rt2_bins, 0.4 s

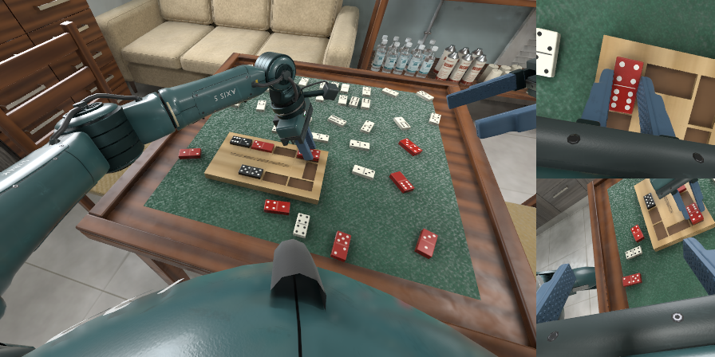R 390 -229 263, 6 85 -52, 92 -25 -29, 110. L 538 -55 40, -1 -42 -91, -98 20 -9, 26. Base. Head 5 50. Camera 106 7 444, 64 6 -77, 9 -100 0

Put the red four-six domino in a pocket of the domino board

0 128 128 128 128 128 128 0 129 128 123 141 143 128 218 128 128 128 128 128
